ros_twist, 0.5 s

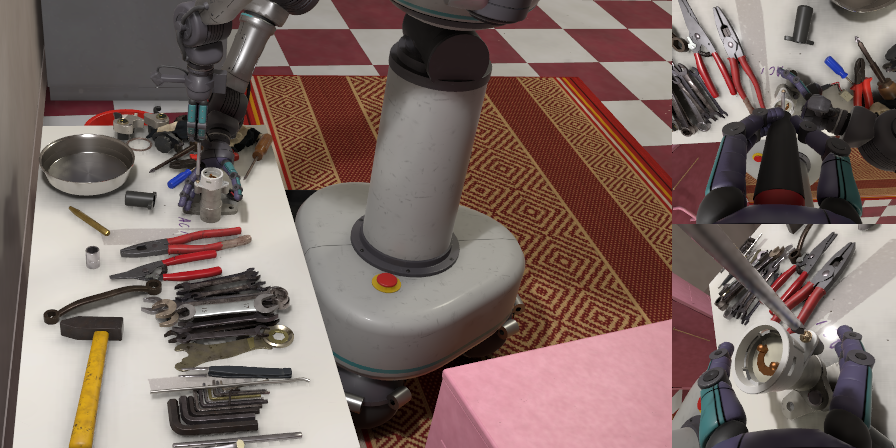R 334 7 46, 18 85 -50, 79 -42 -44, 83, tips 0 -49 96, 8 48 97, -8 48 97. L 357 -10 158, 2 0 -100, -15 -99 0, 7, tips 0 10 95, 8 -5 94, -8 -12 96. Camera 475 1153 838, -24 -78 -58, -97 21 11

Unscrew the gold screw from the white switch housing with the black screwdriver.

right_twist: {linear: {x: 0.000, y: 0.000, z: 0.000}, angular: {x: 0.00, y: 0.00, z: 0.00}}
right_gripper: {position: 0.083}
right_thumb: {thumb_x: 0.000, thumb_y: 0.000, thumb_z: 0.000}
right_index: {index_x: 0.000, index_y: 0.000, index_z: 0.000}
right_middle: {middle_x: 0.000, middle_y: 0.000, middle_z: 0.000}
left_twist: {linear: {x: -0.004, y: -0.006, z: -0.001}, angular: {x: 0.00, y: 0.01, z: -2.20}}
left_gripper: {position: 0.000}
left_thumb: {thumb_x: 0.000, thumb_y: 0.000, thumb_z: 0.000}
left_index: {index_x: 0.000, index_y: 0.000, index_z: 0.000}
left_middle: {middle_x: 0.000, middle_y: 0.000, middle_z: 0.000}
